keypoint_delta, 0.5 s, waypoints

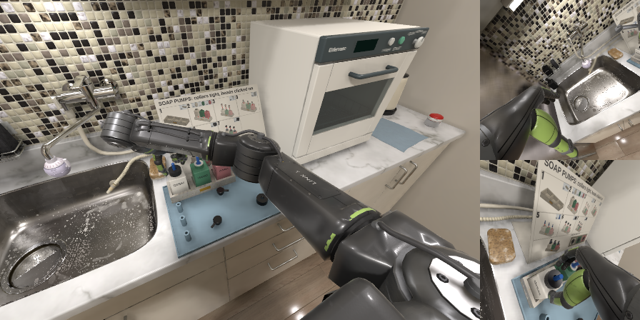R -213 417 448, 0 100 0, 51 0 86, 50, tips 15 14 124, 24 79 125, 7 79 126, -10 40 63, -21 39 57. L -530 137 19, 0 100 0, 47 0 -88, 96, tips 15 12 123, 21 -106 124, 4 -106 125, -13 -107 122, -28 -104 102. Base. Head -28 41. Camera 1405, 0 66 75, 100 0 0

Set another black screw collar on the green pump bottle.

R567466491513499490486499511t500500500i499501500m500501500r500500502l500500502 L500500500 B500500500
